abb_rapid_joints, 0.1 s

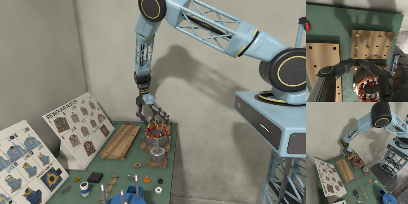R joints 10 57 -36 99 41 43 117, 587 -402 844, -9 1 -100, -99 7 9, 14, tips 0 -20 175, 30 121 160, 0 17 178, -30 124 157. Torso joints 563. Base. Camera 438 639 1292, 10 -95 -30, -99 -10 -4
MoveAbsJ [10.3,56.6,-36.2,99.2,41.4,43.4,116.8], vmax, fine, tool0;
g_MoveTo 13.7;
Set_thumb [0.0,-19.6,175.4];
Set_index [30.3,120.8,160.4];
Set_middle [0.0,17.4,177.5];
Set_ring [-30.3,124.4,157.3];
Set_torso [563.4];
Set_base [0.0,0.0,0.0];

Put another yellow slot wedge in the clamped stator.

MoveAbsJ [10.7,57.1,-35.6,99.3,42.1,42.1,116.2], vmax, fine, tool0;
g_MoveTo 13.8;
Set_thumb [0.0,-19.7,175.2];
Set_index [30.3,124.2,157.5];
Set_middle [0.0,17.6,177.5];
Set_ring [-30.3,124.0,157.8];
Set_base [0.2,0.0,0.0];
